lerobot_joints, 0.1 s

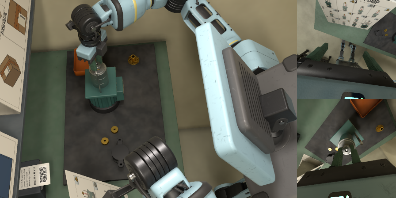R joints -18 118 55 87 -72 95 -123, 510 -460 238, 0 0 -100, -61 -79 0, 24. L joints 161 23 -86 78 127 -116 65, 442 121 460, 0 0 -100, 0 -100 0, 110. Torso joints 374. Base. Camera 488 421 1337, -9 -54 -84, -98 22 -4
{"right_j1.pos": -18.1, "right_j2.pos": 117.8, "right_j3.pos": 55.1, "right_j4.pos": 86.7, "right_j5.pos": -71.8, "right_j6.pos": 94.7, "right_j7.pos": -122.9, "right_grip.pos": 22, "left_j1.pos": 161.5, "left_j2.pos": 23.0, "left_j3.pos": -86.2, "left_j4.pos": 77.7, "left_j5.pos": 126.6, "left_j6.pos": -115.6, "left_j7.pos": 64.8, "left_grip.pos": 100, "t1.pos": 373.7, "forward.pos": 0.0, "left.pos": 0.0, "turn_left.pos": 0.0}

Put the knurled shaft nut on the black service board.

{"right_j1.pos": -18.6, "right_j2.pos": 117.7, "right_j3.pos": 55.9, "right_j4.pos": 86.6, "right_j5.pos": -72.0, "right_j6.pos": 95.1, "right_j7.pos": -150.2, "right_grip.pos": 14, "left_j1.pos": 161.4, "left_j2.pos": 23.0, "left_j3.pos": -86.2, "left_j4.pos": 77.8, "left_j5.pos": 126.6, "left_j6.pos": -115.6, "left_j7.pos": 64.8, "left_grip.pos": 100, "t1.pos": 373.8, "forward.pos": -0.2, "left.pos": 0.1, "turn_left.pos": 0.0}
